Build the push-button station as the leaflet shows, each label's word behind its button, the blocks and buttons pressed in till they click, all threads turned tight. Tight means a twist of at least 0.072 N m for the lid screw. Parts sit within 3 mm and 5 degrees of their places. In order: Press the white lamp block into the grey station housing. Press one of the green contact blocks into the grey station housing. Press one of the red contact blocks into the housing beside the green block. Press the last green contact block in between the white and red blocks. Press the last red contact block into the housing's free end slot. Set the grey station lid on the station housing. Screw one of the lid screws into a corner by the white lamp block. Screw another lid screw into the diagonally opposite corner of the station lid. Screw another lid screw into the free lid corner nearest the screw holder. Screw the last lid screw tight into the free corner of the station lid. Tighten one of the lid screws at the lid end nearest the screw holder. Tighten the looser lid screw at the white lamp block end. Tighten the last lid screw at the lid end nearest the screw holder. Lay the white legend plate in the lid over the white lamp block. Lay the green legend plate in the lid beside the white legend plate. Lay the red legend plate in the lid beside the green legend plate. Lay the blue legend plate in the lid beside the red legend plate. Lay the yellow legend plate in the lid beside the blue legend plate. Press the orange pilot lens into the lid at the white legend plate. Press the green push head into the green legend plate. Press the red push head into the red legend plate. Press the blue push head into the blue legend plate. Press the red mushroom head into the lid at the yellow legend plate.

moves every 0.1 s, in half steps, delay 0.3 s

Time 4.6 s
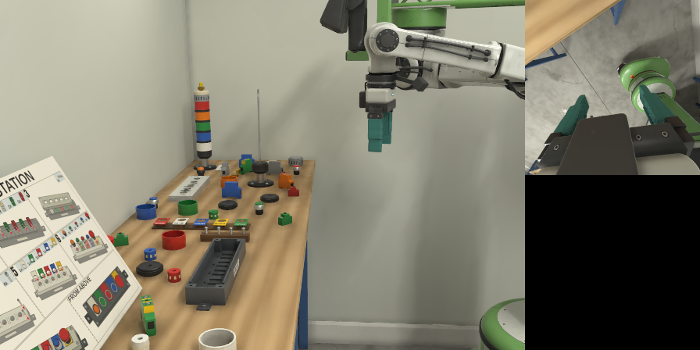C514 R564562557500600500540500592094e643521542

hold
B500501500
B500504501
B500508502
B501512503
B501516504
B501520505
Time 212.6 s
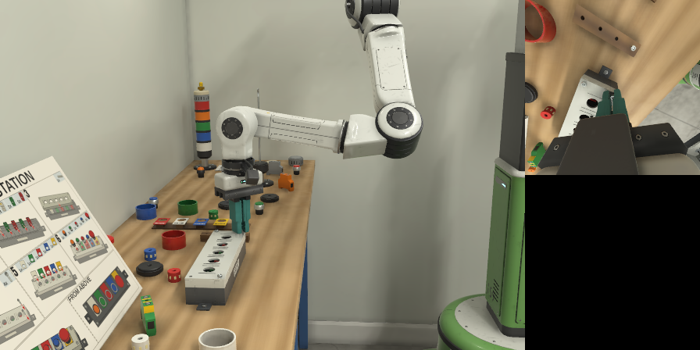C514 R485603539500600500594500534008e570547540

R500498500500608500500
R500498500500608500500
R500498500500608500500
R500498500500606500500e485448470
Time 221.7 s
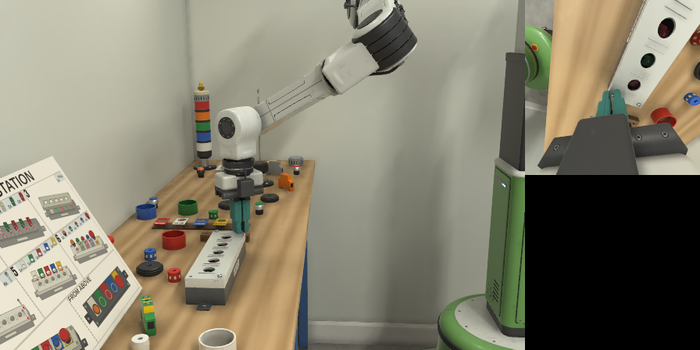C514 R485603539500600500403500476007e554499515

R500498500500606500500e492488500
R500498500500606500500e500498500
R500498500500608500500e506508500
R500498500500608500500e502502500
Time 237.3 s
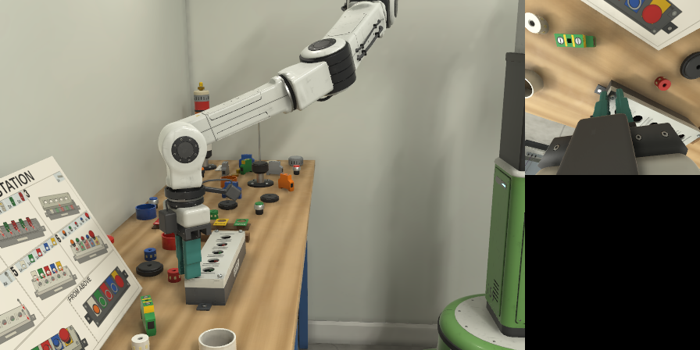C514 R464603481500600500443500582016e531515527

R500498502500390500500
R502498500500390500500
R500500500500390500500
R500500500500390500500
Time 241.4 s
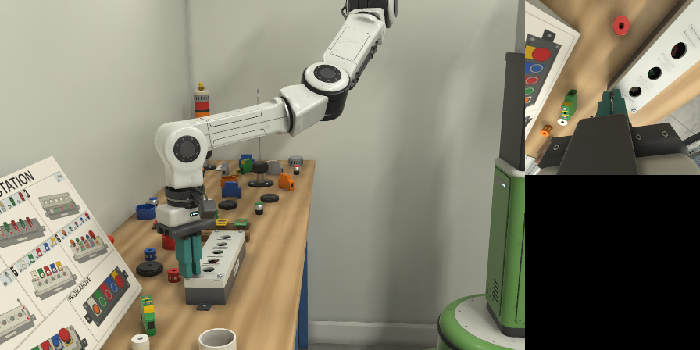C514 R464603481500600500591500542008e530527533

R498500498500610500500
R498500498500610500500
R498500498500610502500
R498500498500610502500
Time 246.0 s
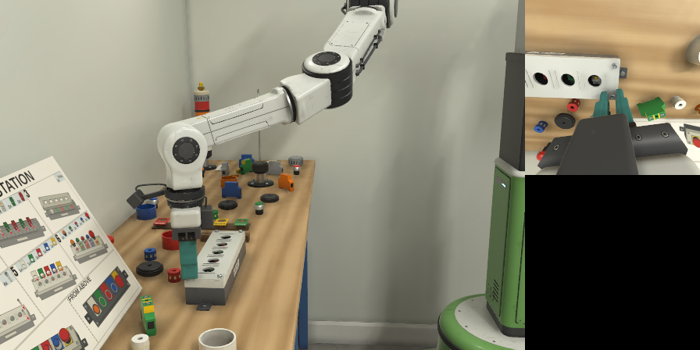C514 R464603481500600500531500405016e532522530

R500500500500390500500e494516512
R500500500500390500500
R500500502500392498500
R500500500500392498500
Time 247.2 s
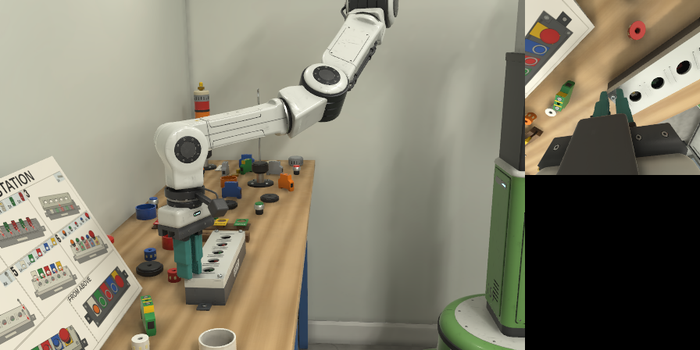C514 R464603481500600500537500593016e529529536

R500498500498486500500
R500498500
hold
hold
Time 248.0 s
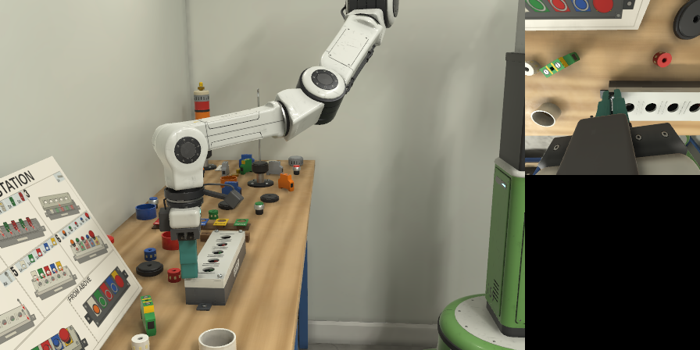C514 R464603481500600500492500600008e528529537

R500498500500606500500
R500498500500608502500
R500498500500610500500
R500498500500610500500
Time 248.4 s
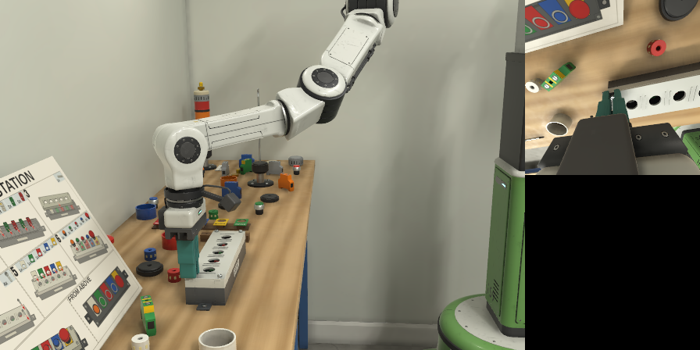C514 R464603481500600500534500594008e529528535

R500498498500608500500
R500498498500608500500
R500498498500608500500
R498498498500608500500
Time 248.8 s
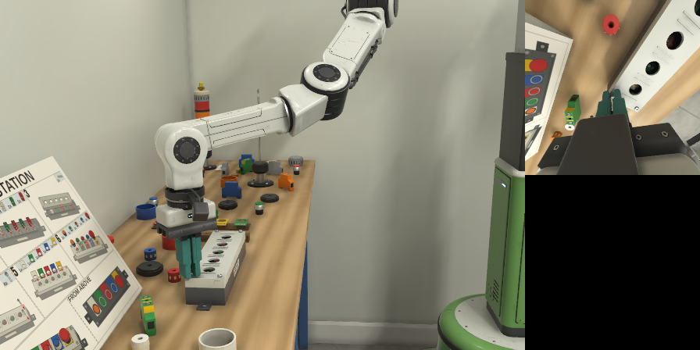C514 R464603481500600500596500529008e530526533

R498498498500608502500
R498498498500608502500
R498498498500610502500
R498498498500610502500
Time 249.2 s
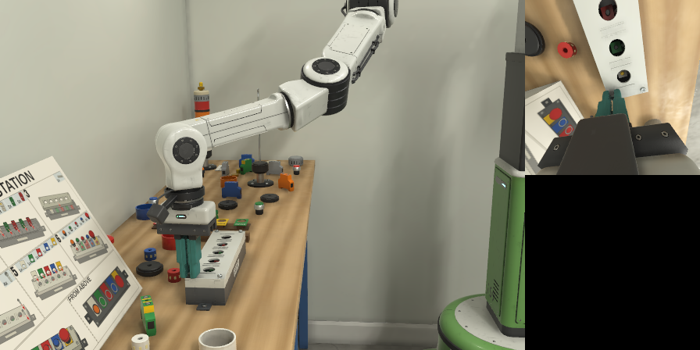C514 R465603481501600500592499460008e531523531

R498498500500608502500
R498498500500608502500
R498498500500608502500
R498498500500608502500
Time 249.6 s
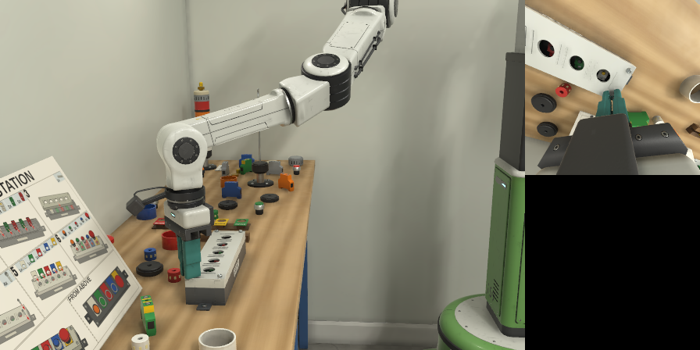C514 R465603481501600500534500406008e531521530

R498498500500610502500
R498498500500610502500
R498498500500608500500
R498498500500608500500
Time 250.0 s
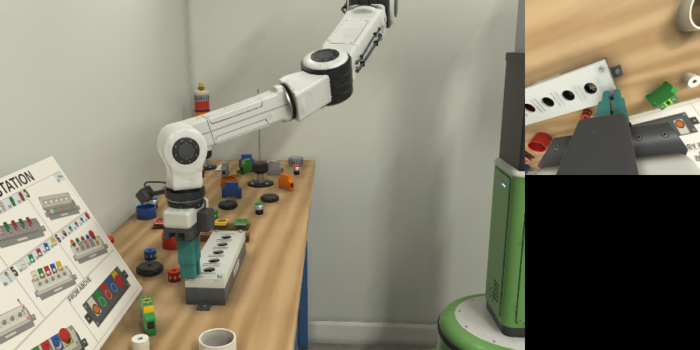C514 R465603481500600500446500416008e532519528

R498498502500608500500e502498498
R498496502500608500500
R498496502500608500500
R500496502500610500500
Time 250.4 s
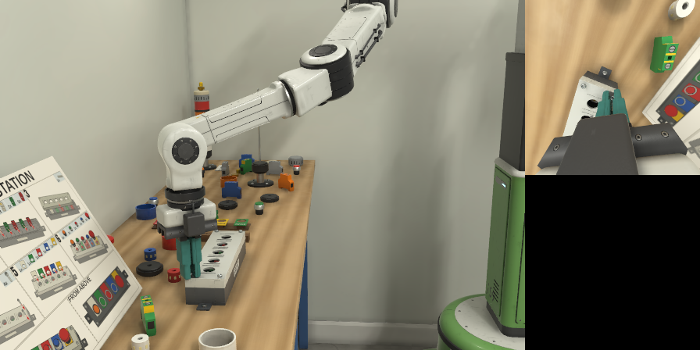C514 R465603481500600500402500481008e531517528

R500496502500610500500
R500496500502602500510
R500496500502570500508
R500496500500536500500
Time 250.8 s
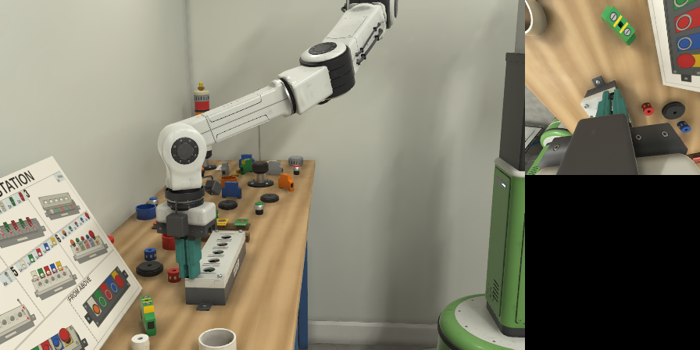C514 R464603481500600500419500559008e531516527

R500496502500514500500
R502500502500504500500
hold
hold
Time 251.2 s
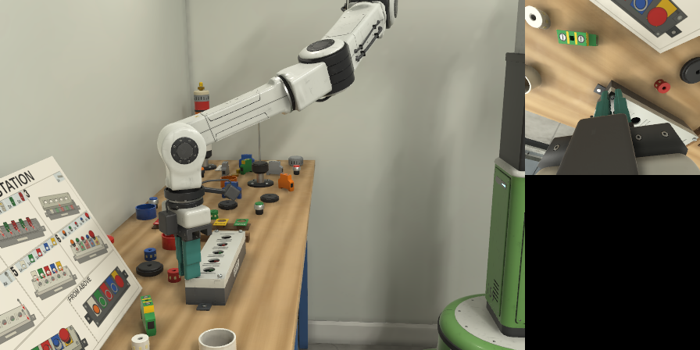C514 R464603481500600500444500583016e531515527

R500500500
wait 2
R500500500500454500500
R500500500500410500500
R500498500500394500500
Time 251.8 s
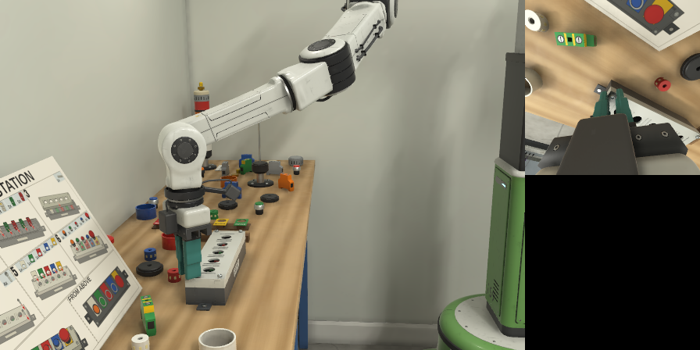C514 R464603481500600500445500583016e531515527

R500498500500392500500e502512506
R500498500500390500500
R502500500500390500500
R500500500500392500500
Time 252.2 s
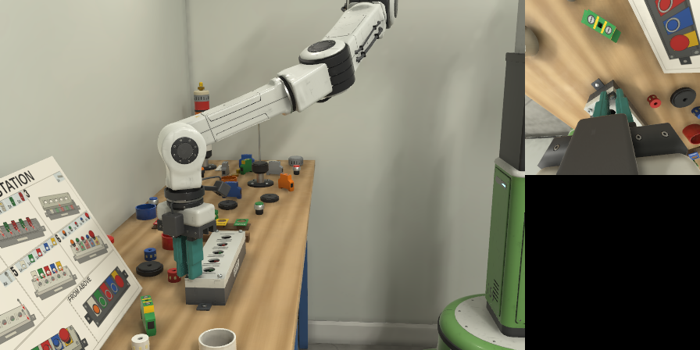C514 R464603481500600500403500525016e531516527

R500500500500392500500
R500500500500392500500
R500498500500392500500
R500500502500392500500
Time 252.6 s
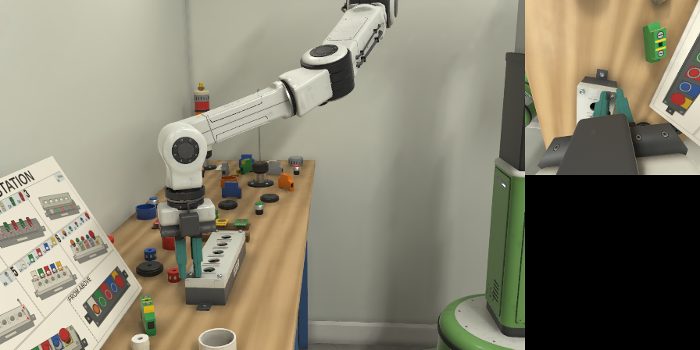C514 R464603481500600500416500446016e531518528

R500500502500392500500
R500498500500392500500
R500498500500390500500e500516508
R500500500500390500500
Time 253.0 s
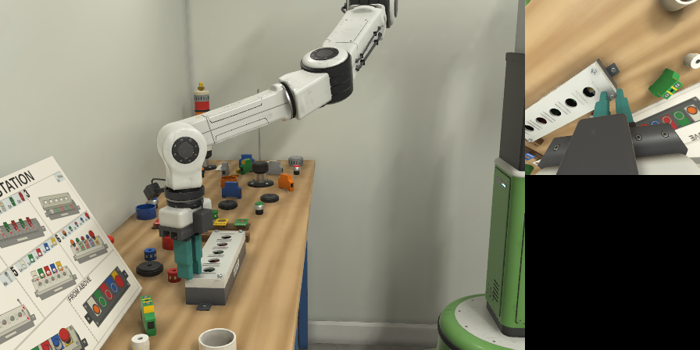C514 R464603481500600500481500402016e531520529

R502502500500392500500
R502498498498392500500
R500500500500392500500
R500500500500392500500
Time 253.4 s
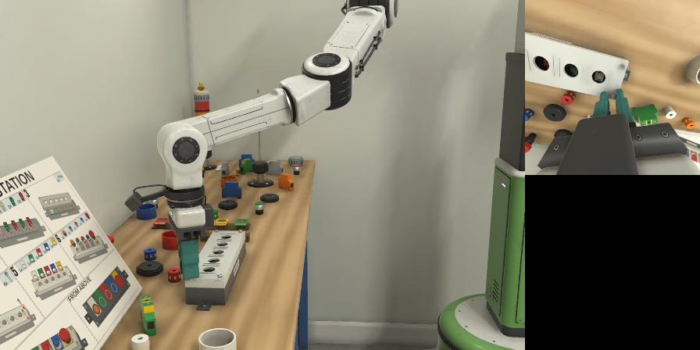C514 R464603481500600500550501413016e531523530

R500500500500392498500
R500498502500392500500
R500500502500392500500
R500500500500390500500
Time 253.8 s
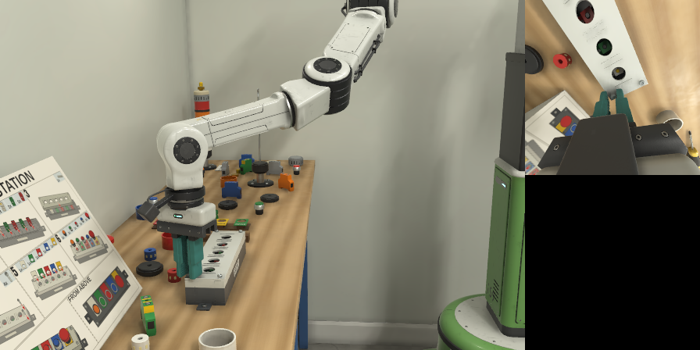C514 R464603481500600500599500487016e531525532

R500500500500390500500
R500500500500392500500
R500500500500392500500
R500500500500392500500
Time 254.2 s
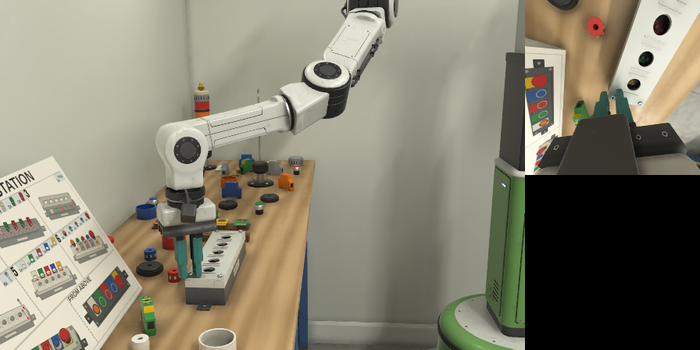C514 R464603481500600500583500555016e530527534

R500500502500398498484
R500500502500428498500
R500500500500464500500
R502498500500486502500
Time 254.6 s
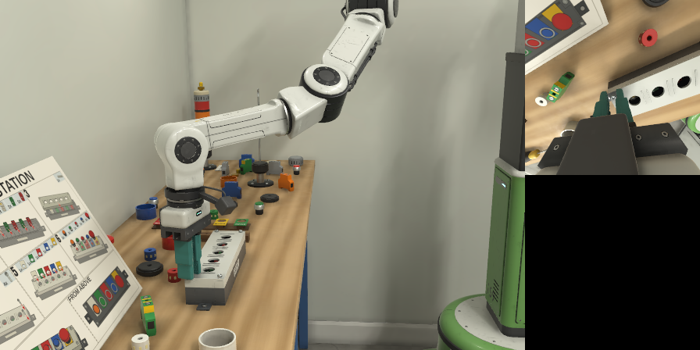C514 R464603481500600500518500598016e528529536

R500498500
hold
hold
hold
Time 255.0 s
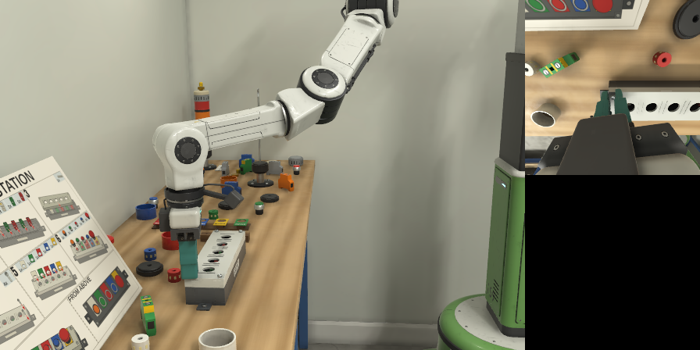C514 R464603481500600500492500600008e528529536

hold
R500498500500546500500
R500498500500592500500
R500498500500608500500
R500498500500608500500
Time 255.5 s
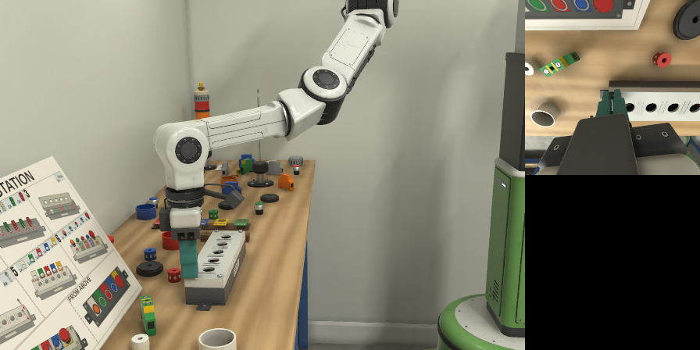C514 R464603481500600500505500600008e529529536

R500498500500608500500
R500498500500608500500
R500498500500608500500
R500498498500610500500
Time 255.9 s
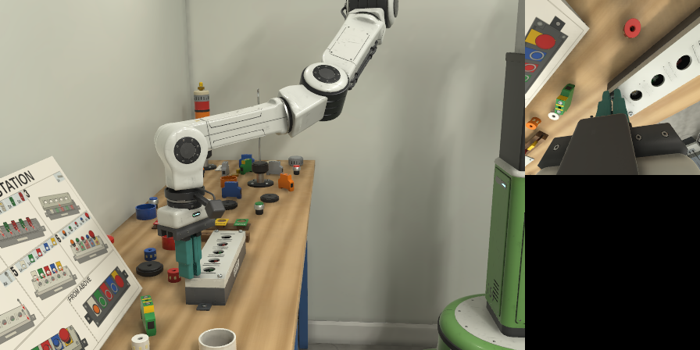C514 R464603481500600500576500565008e530527534

R500498498500610502500
R498498498500608502500
R498498498498608502500
R498498498498608502500
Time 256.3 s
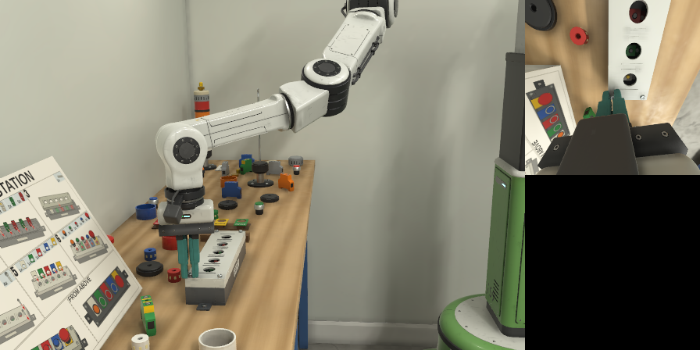C514 R464603481500600501599500489008e531524532

R498498498500608502500
R498498498500610500500
R498498500500610502500
R498498500500608502500
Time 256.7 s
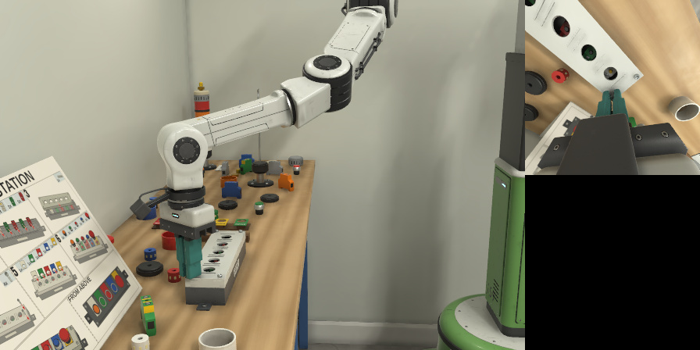C514 R465603481500600500552500415008e531522530

R498498500500608502500
R498498500500608500500
R498498500500610500500
R498498500500610502500e500498498
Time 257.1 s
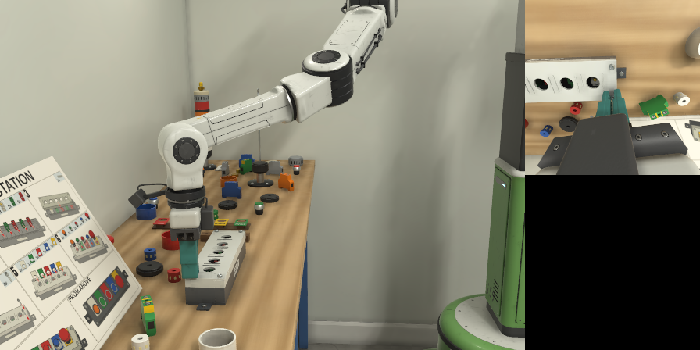C514 R465603481500600501484501401008e532520529

R498498500500608502500
R498498500500608500500
R498498500500610500500
R498498502500610500500
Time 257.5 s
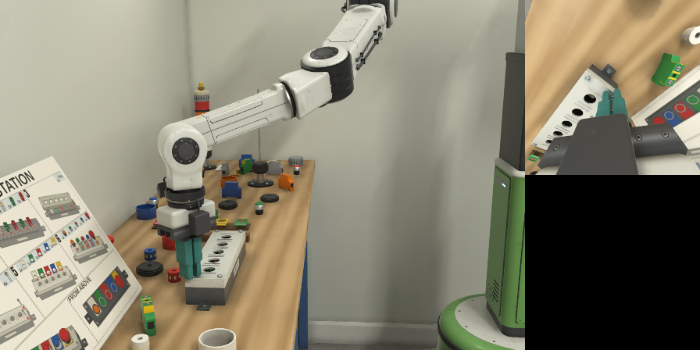C514 R465603481500600500417500444008e531518528

R498498502500608500500
R498498502500608500500
R500498500500610500500
R500498500500604500510
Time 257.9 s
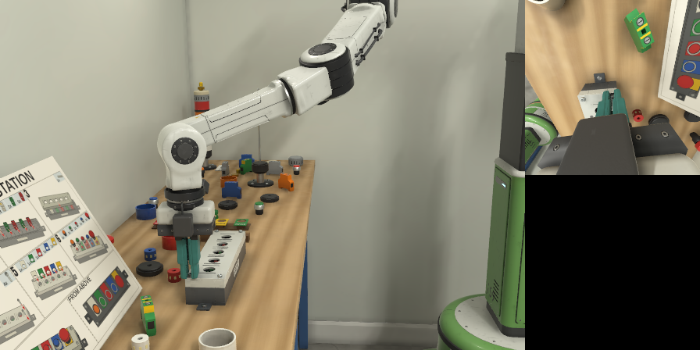C514 R464603481501600500403501523008e531516527

R500498500502570500508
R500498500502536500500
R500498500500514500500
hold
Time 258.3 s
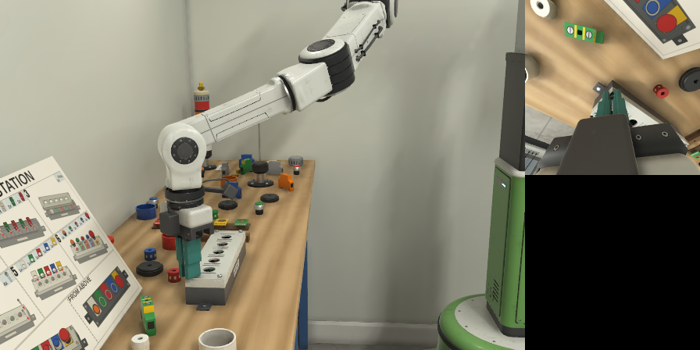C514 R464603481500600500440500580008e531515527

hold
hold
hold
hold
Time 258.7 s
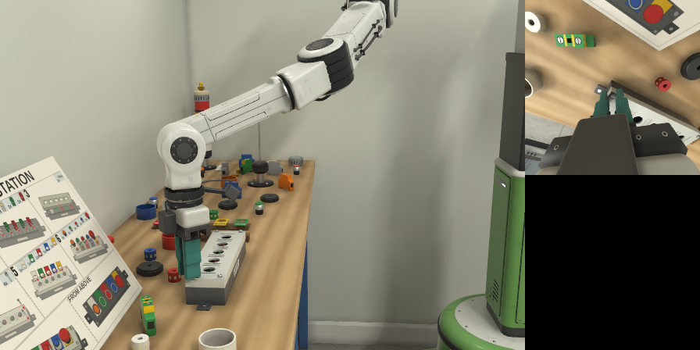C514 R464603481500600500445500584016e530514527

R500498502500454500500
R500498502500410500500
R500500500500392500500e504512506
R500500500500392500500
R500500500500392500500
R500498500500390500500
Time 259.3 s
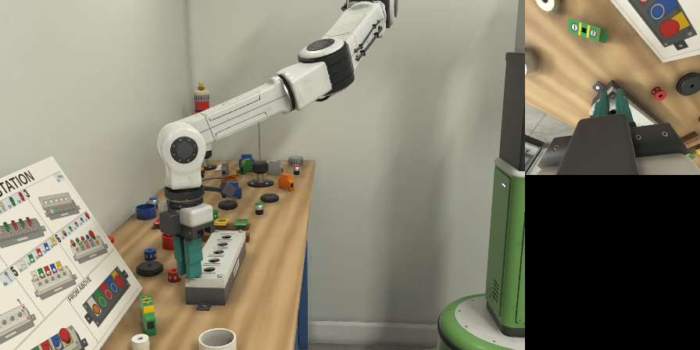C514 R464603481500600500415500553016e531516527

R500500500500390500500
R500500500500392500500
R500500500498392500500
R502498500498392500500
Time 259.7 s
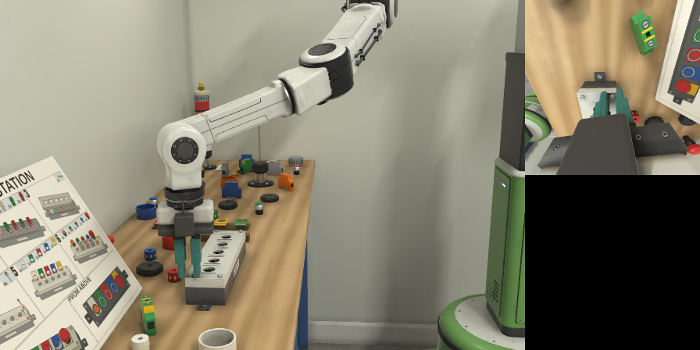C514 R464603481500600501403500474016e531517528

R502498500500390500500
R500500502500390500500e500516508
R498500502500392500500
R500500500500392500500
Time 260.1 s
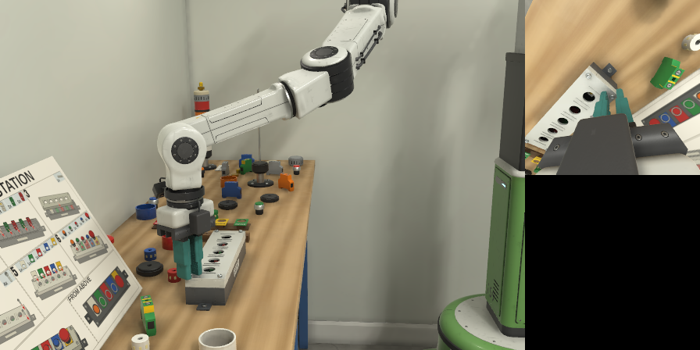C514 R464603481500600500452500412016e532519528

R500500500500392500500
R500500500500392500500
R500498500500390500500
R502500500498390500500
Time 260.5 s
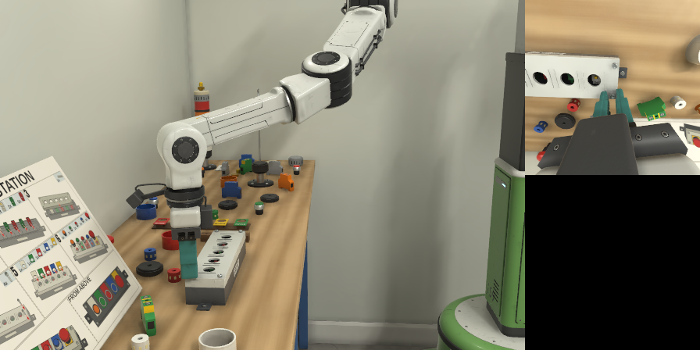C514 R464603481500600500531500405016e531522530

R500500500498392500500
R500500500500392500500
R500498500500390500500
R502500500500390500500
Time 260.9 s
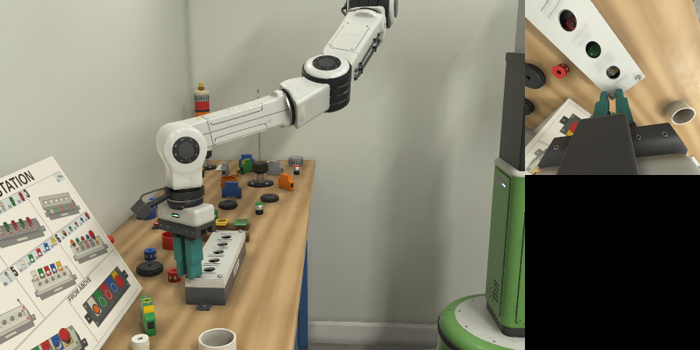C514 R464603481500600500594500467016e531524531

R500500500500392500500
R500500500500392500500
R500500502500392500500
R500500502500390500500
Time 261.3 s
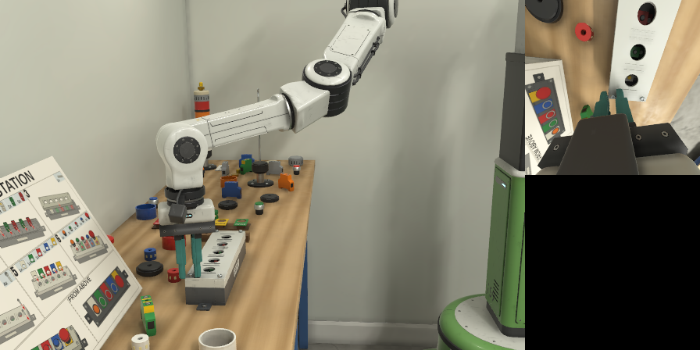C514 R464603481500600500593500538016e530526533

R500498500500390500500
R498500502500398500485
R500500502500430500500
R500500502500464500500
